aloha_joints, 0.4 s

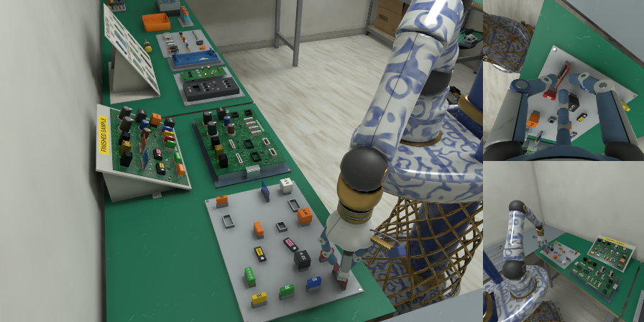R joints -52 38 -5 101 5 41 36, 378 359 61, 0 1 -100, 99 15 0, 22, tips 0 -19 146, 16 9 147, -16 9 147. Torso joints 535. Base. Camera 632 792 697, -10 -78 -62, -99 14 -2
[-0.907, 0.669, -0.084, 1.754, 0.085, 0.717, 0.622, 0.15, 0.000, -0.019, 0.146, 0.016, 0.009, 0.147, -0.016, 0.009, 0.147, 0.535, 0.000, 0.000, 0.000]

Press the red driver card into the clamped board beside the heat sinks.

[-0.903, 0.708, -0.079, 1.759, 0.089, 0.673, 0.619, 0.08, 0.000, -0.014, 0.146, 0.011, 0.006, 0.147, -0.011, 0.006, 0.147, 0.535, 0.000, 0.000, 0.000]
